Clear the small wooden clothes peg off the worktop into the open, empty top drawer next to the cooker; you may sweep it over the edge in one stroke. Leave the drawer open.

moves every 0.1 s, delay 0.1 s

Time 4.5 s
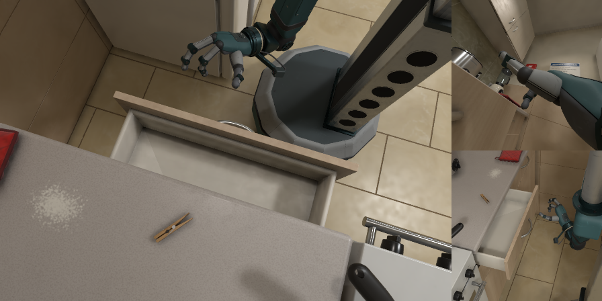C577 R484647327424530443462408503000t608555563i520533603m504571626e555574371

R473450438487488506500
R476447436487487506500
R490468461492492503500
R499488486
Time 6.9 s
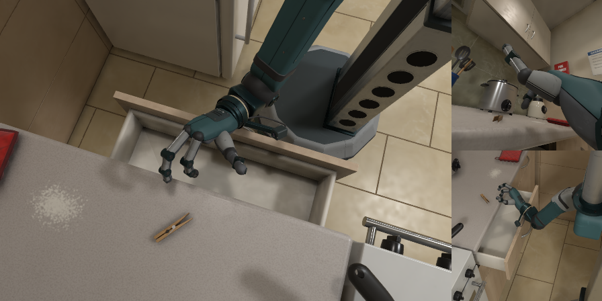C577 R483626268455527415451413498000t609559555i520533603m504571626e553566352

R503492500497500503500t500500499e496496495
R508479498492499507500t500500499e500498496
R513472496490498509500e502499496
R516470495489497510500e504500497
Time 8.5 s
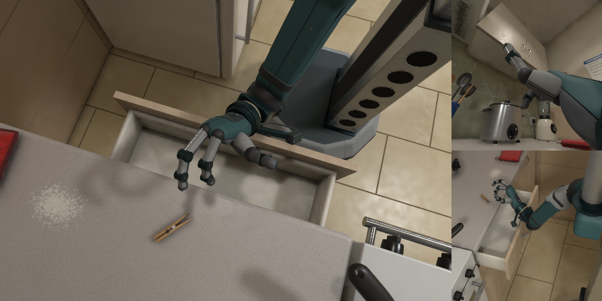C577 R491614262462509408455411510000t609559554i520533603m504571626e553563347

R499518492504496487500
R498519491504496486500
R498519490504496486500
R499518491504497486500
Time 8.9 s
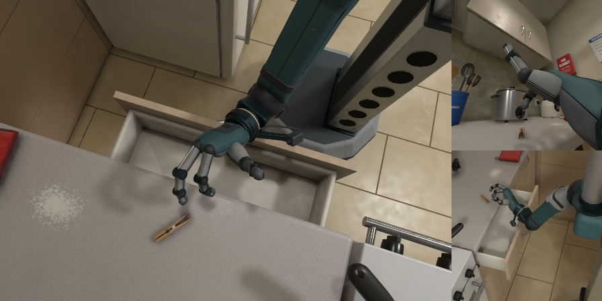C577 R490622258471521407438422502000t609559554i520533603m504571626e554564347

R499516491504497486500
R498514491504498487500
R500500500500500500500
hold
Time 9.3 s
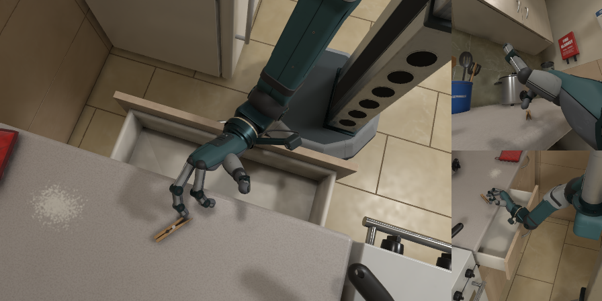C577 R490627255477529407427432497000t609559554i520533603m504571626e553561345

hold
hold
hold
hold
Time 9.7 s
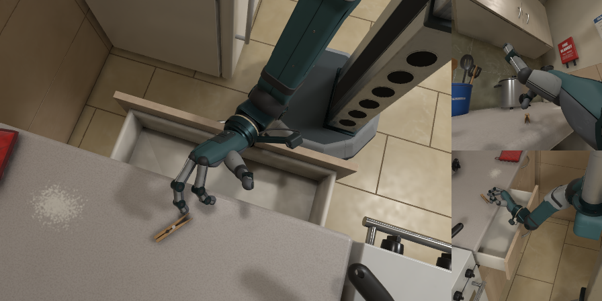C577 R490626256475526407430429498000t609559554i520533603m504571626e553562346

R500501499500500498500
R499503498501499496500
R500500500500500500500
hold
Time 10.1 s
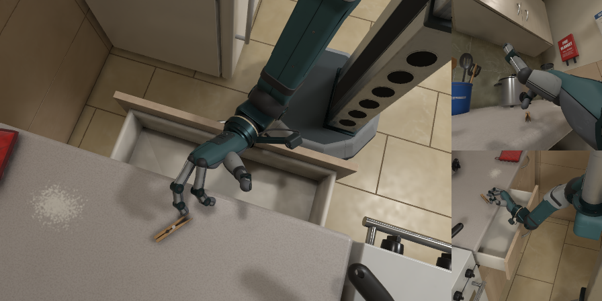C577 R490626256476527407429430498000t609559554i520533603m504571626e553562345

hold
hold
hold
hold
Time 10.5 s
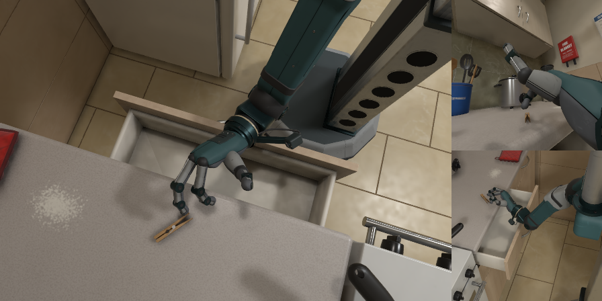C577 R490626256476527407429430498000t609559554i520533603m504571626e553562346

R500502499500500498500
R498508496502499493500
R497515492504498486500
R497516492504499485500
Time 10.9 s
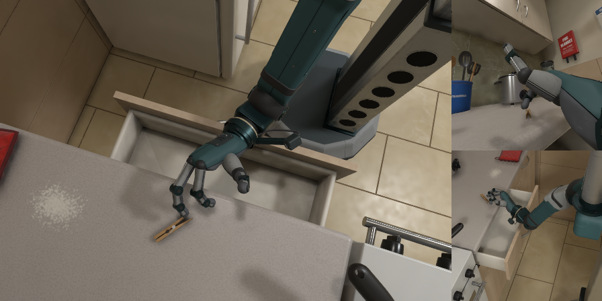C577 R490630254480531407422438495000t609559554i520533603m504571626e553562345

R500500500500500500500
hold
hold
hold
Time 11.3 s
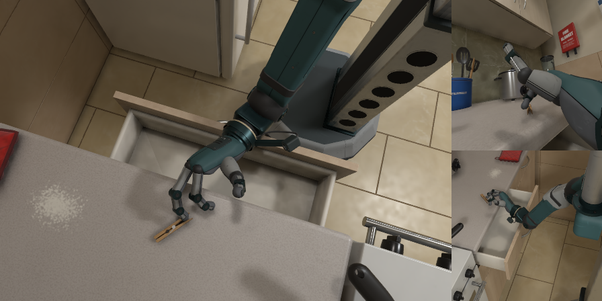C577 R490630254480531407422438495000t609559554i520533603m504571626e553562345

hold
hold
R501501500500500498500
R500500500500500500500
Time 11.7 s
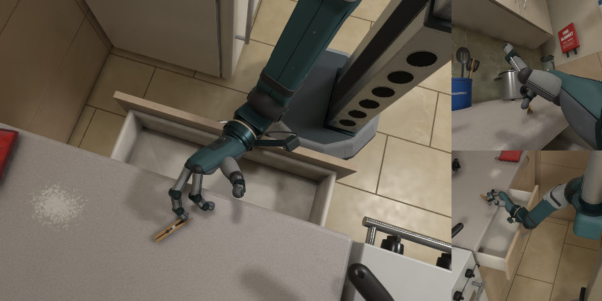C577 R490630254481532407421439495000t609559554i520533603m504571626e552561345

hold
hold
hold
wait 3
Re499500499
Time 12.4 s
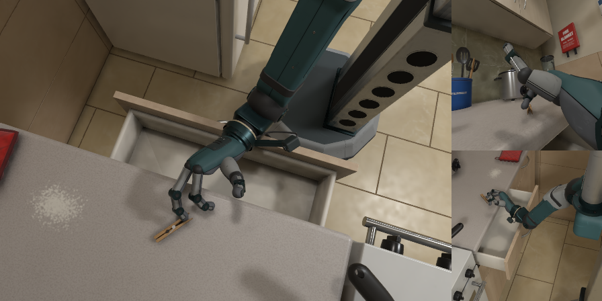C577 R490630254480531407422438495000t609559554i520533603m504571626e553562345

R500502501e499501499
R500503500e499502499
R500503500e500503500
R500503500e500504500
R500504501e500504500
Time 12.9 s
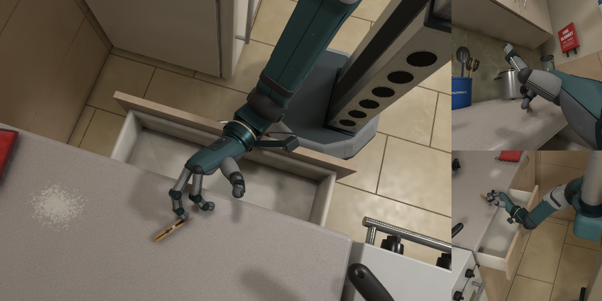C577 R490631254480531407422438495000t609559554i520533603m504571626e553563345

R500505500e500505500
R500504500e500505500
R500504500e500504500
R500504500e500504500
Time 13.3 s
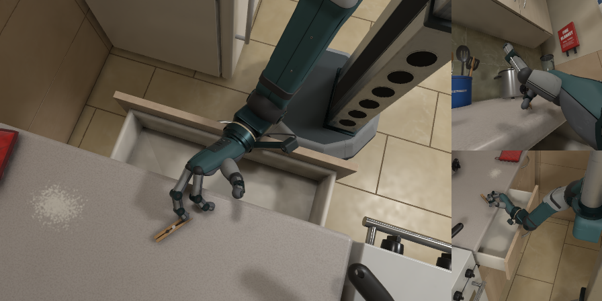C577 R490633254480531407422438495000t609559554i520533603m504571626e553565345

R500504500e500504500
Re500502500
R500501500e500501500
R501501501e500501500
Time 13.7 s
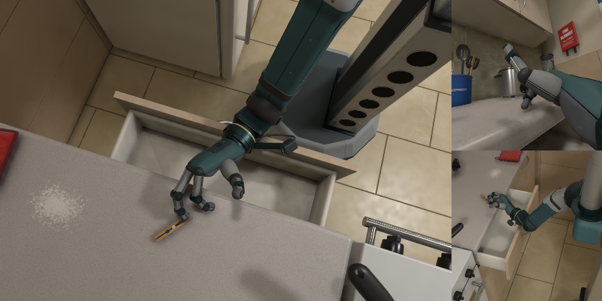C577 R490634254480531407422438495000t609559554i520533603m504571626e553566345

Re500501500
hold
R500501500
hold
hold
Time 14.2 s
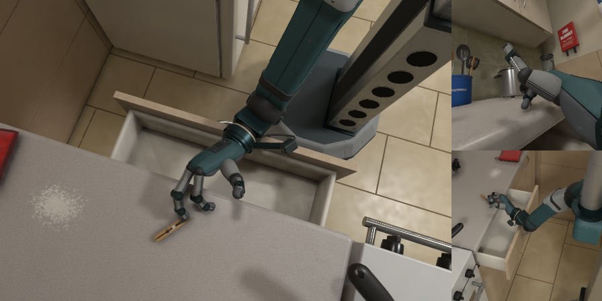C577 R490634254480531407422438495000t609559554i520533603m504571626e553567345

Ri500504507m500488500
Ri501515512m500481492
Ri500515512m501481492
Ri500517510m501482491
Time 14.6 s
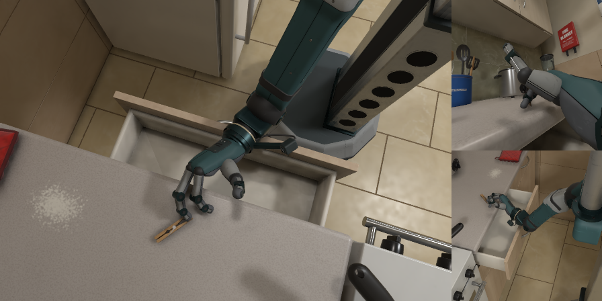C577 R490634254480531407422437496000t609559554i520543612m504563624e553567345

Ri500518508m501483490
Ri500519507m500483490
Ri501520505m499486491
Ri500520504
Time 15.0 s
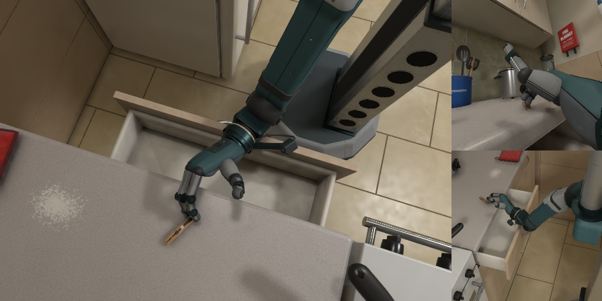C577 R490634254480531407422437496000t609559554i521564623m508554619e553566345

Ri500520502
hold
hold
hold
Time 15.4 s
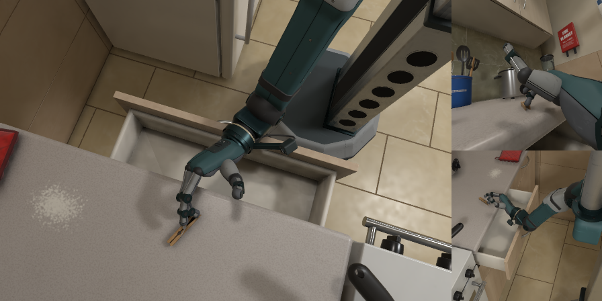C577 R490633254480531407422437496000t609559554i523586626m508553618e553566345

hold
R500500500500500500500
hold
R500502500m497491494
Rm498491494
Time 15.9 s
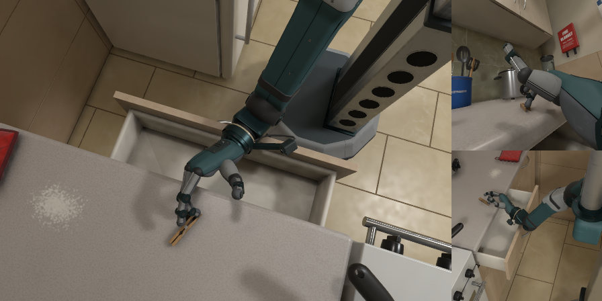C577 R489633253480530407423437496000t609559554i523587626m507549616e552566345

hold
Ri499500500m498489493
Rm500486487
Rm501486487
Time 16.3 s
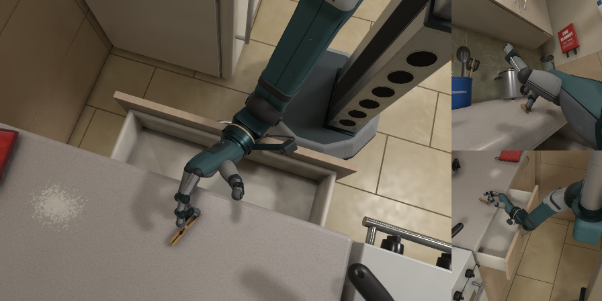C577 R489632253480530407423437496000t609559554i522587626m505547615e553566345

Rm501487488
hold
hold
hold
